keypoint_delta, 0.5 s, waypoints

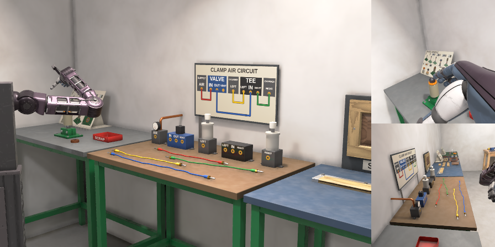R -722 185 2472, -72 58 38, 30 -22 93, 81, tips 13 -10 103, 18 89 104, 3 90 105, -11 90 102, -24 88 86. Base. Camera 549, 0 16 99, 100 0 0

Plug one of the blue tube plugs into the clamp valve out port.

R488522505578566518573541511 B500500500
